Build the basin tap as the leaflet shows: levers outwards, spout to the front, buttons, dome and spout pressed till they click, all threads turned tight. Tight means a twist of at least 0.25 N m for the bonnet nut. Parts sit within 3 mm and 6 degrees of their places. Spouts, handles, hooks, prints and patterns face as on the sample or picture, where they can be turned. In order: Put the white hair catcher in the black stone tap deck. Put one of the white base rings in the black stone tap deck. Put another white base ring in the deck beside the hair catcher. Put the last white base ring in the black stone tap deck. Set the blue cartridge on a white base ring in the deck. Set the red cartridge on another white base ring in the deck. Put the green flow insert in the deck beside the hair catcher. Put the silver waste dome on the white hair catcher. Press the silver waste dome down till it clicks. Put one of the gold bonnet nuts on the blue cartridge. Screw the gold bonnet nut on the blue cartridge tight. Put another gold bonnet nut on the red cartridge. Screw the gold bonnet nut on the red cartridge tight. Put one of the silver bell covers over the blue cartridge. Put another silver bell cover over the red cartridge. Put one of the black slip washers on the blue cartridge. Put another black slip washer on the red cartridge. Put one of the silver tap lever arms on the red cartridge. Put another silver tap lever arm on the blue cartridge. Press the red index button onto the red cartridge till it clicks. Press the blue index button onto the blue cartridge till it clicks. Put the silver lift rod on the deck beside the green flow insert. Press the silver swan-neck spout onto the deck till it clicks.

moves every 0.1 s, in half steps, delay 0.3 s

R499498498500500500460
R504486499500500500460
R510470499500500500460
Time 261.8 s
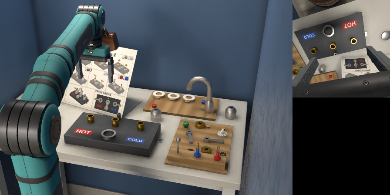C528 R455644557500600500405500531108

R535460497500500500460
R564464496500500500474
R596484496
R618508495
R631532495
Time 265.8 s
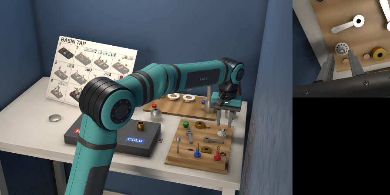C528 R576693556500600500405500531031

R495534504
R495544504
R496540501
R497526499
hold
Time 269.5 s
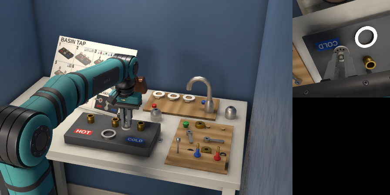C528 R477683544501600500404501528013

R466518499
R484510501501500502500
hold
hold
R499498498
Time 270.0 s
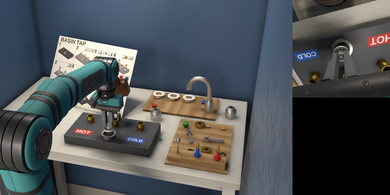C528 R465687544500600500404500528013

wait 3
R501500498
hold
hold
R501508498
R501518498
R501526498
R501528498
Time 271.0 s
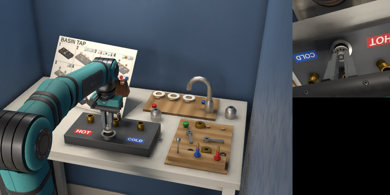C528 R465687544500600500404500528013

R499526498
R499520498
R499512498
R499506498
hold
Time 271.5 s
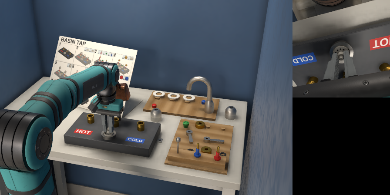C528 R465692544500600500404500528013

hold
R499500498500500500512
hold
hold
hold
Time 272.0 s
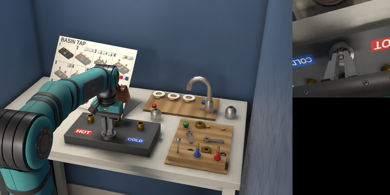C528 R465693544500600500404500528013

R499494498
R499476498
R502456499
R512440513500506500500
R526434532500512500500
R549444561500520500500
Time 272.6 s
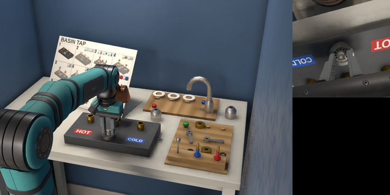C528 R465692544500600500404500528025

R567456588500528500540
R582470605500534500540
R588480612500540500540
R592488615500542500524
R592492615500544500500
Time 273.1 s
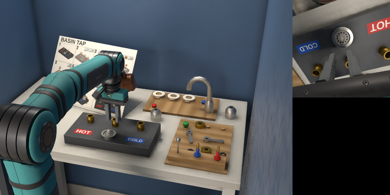C528 R473682554500600500408500538037

R591494616501546497500
R591494615501550497500
R590494615500550497500
R590494615502550499500
R591496616500550500500
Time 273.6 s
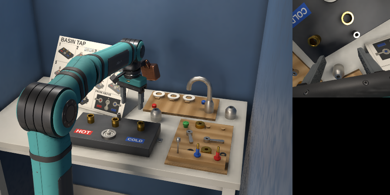C528 R491680577499600500423500563072

R592496617500550500500
R591496616500550500500
R591498617501548498500
R592504615501548498500
R588514612501544498500
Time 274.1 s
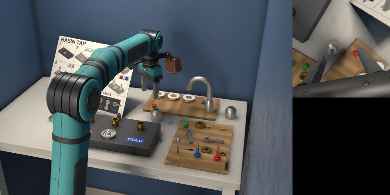C528 R509679600499600499449500586072

R584532608501542498500
R576548596501536498500
R561566576502532501500
R544574554502526500500
R525570532502518500500
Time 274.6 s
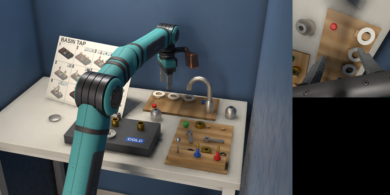C528 R526681622500600499477501597072

R512560518500512498500
R503538506
hold
hold
hold
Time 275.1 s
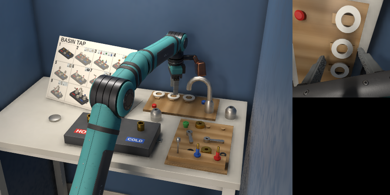C528 R534695632500600500492500600072

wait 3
R496496500
hold
hold
R496508500
R496518500
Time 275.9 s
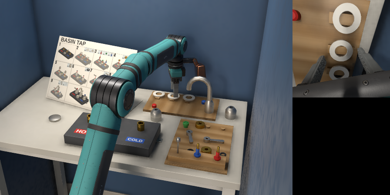C528 R534697632500600500493500600072

R494526500
R496524500
R496516498
hold
hold
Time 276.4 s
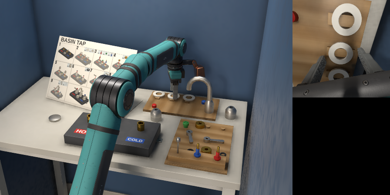C528 R533701632500600500493500600072

hold
R500498498500500500477
hold
hold
hold
hold
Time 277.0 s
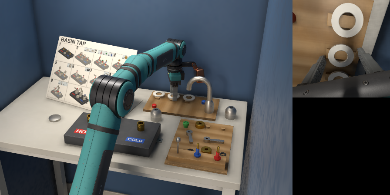C528 R533701632500600500493500600056

R498496500500500500492
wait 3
R496476496500496500500
R494452494500492500500
R487422481500482500500
R475404466500474500500
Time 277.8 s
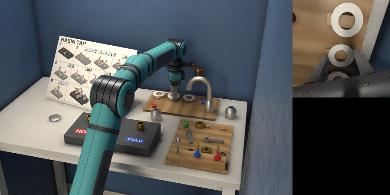C528 R533701632500600500493500600055

R454406445500464500500
R436414428500458500500
R424438412500452500500
R420456403500450500500
R423474396500450500500
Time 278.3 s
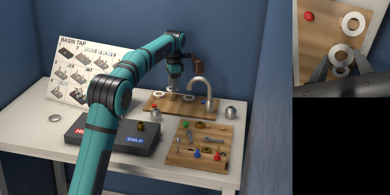C528 R528685625500600500475500597055

R424484395500448500500
R430492394500448500500
R436496391500446500500
R442496387500448500500
R447496384500448500500
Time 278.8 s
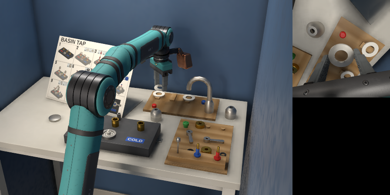C528 R514680608501600500447500585055

R451498379500448500500
R456498374500446500500
R460502365498448501500
R464504361498450501500
R471512368500458500500
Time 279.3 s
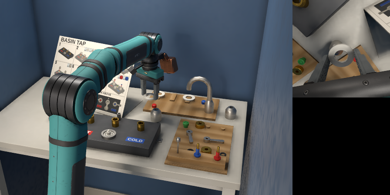C528 R503680586501600500420501560055

R475518383500464500500
R481524410500474500500
R485526437
R491520465500492500500
hold
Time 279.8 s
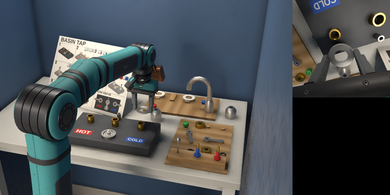C528 R497682561501600501406500533055

hold
R499500498
hold
hold
hold
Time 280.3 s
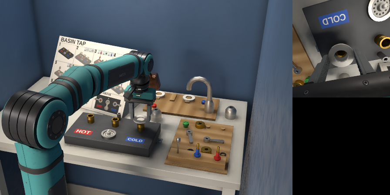C528 R496686555501600500404500528055

R498508499
R498518499
R498526499
R499530498
R499536498
R499542498
R499538498
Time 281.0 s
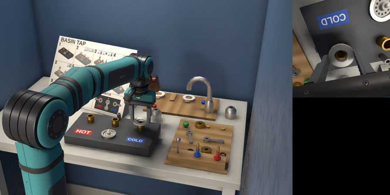C528 R496689555501600500404500528055

R499530498
hold
hold
hold
hold
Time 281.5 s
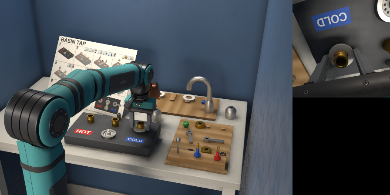C528 R496696555501600500404500528054

R499500498500500500510
hold
hold
hold
R499486498
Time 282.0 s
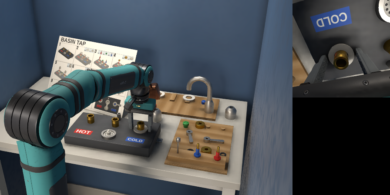C528 R496696555500600500404500528064

R499466498
R501440504500496500500
R503420510500490500500
R519416528500480500500
R541426551500470500500
R565448572500462500507
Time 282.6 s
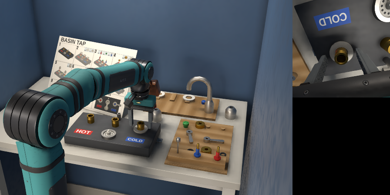C528 R496690556500600501404500526064

R579472588500456500500
R582490591498452500500
R576502592500450500500
R566508591500448500500
R556512591500448500500
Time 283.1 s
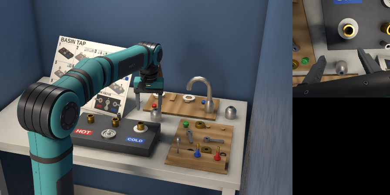C528 R507680569500600500400500502071

R546514590500448500500
R539514591500448498500
R531514591501448498500
R523514593503448499500
R515516596502450501500
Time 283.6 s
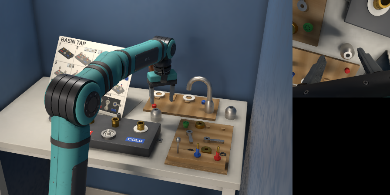C528 R519682587500600500406500467071

R508516599502450501500
R500518603500450500500
R493518607500448500500
R485520614500448500500
R474524621500450500500
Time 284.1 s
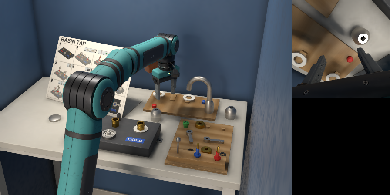C528 R522686606500600500422500437071

R470528618500454500500
R469532609500460500500
R478534587500470500500
R487536562500480500500
R494530538502488499500
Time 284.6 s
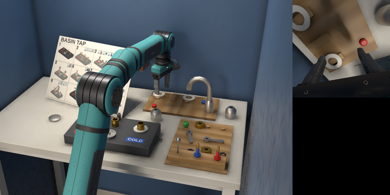C528 R518691629500600500447500415071

hold
hold
hold
hold
R499510498
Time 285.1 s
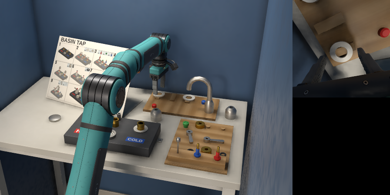C528 R516696637500600500456500410071

R499520498
R499526498
R499524498
hold
hold
R499500498
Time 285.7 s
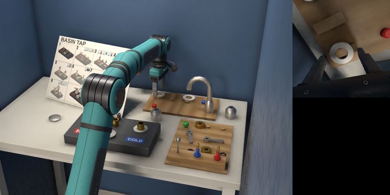C528 R516700637500600500456500410071

R499498498500500500478
hold
hold
R499498498500500500492
hold
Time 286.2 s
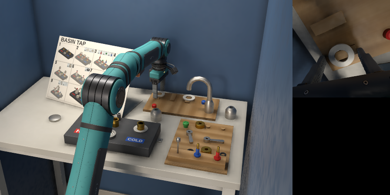C528 R516701637500600500456500410055

hold
R496480491500504500500
R497462479500508500500
R501448448500518500500
R511444416500526500500
R523454390500534500500
R529462376500536500500
R527470370500542500500
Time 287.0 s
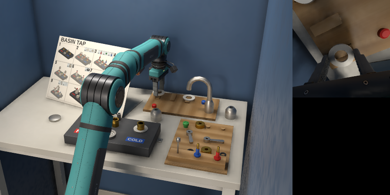C528 R516696634500600500451500413054

R520474369500546500500
R507476370500550500500
R497478377500550500500
R486482386500550500500
R478482394500552500500
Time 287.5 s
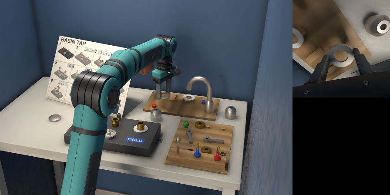C528 R521690610500600500429500429054

R466482403500552500500
R455482408498552499500
R441482417498552499500
R430482423498552499500
R418482430500552500500
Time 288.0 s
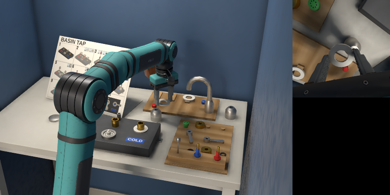C528 R517686587500600501408500461054

R406482432500550500500
R391484439500550500500
R380486444500548502500
R372488456500544502500
R369492464500538502500
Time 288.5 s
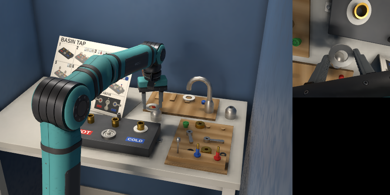C528 R501683573501600500400501495054

R379498470500532500500
R393504472500528500500
R422512473500520500500
R446518477500514502500
R471516483500508502500
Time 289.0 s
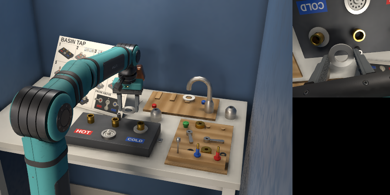C528 R479682566501600500402501519054

hold
hold
hold
hold
R499508498
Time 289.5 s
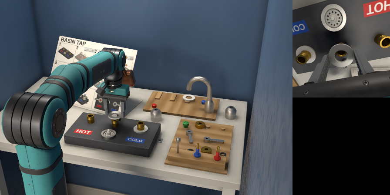C528 R470685563500600500404500528054

R499518498
R499528496
R499530496
R499536498
R499540498
R499538498
